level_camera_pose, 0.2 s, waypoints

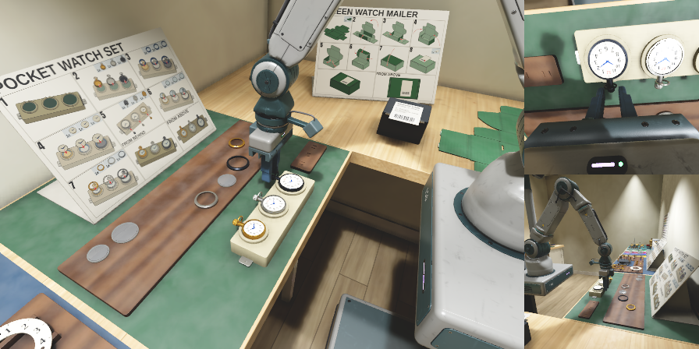R 25 422 516, -1 100 0, -47 0 -88, 22. Base. Camera 468, 1 64 77, 100 -2 0
R506605379499600500453500412022 B500500500

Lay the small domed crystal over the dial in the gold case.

R506601379499600500454500411022
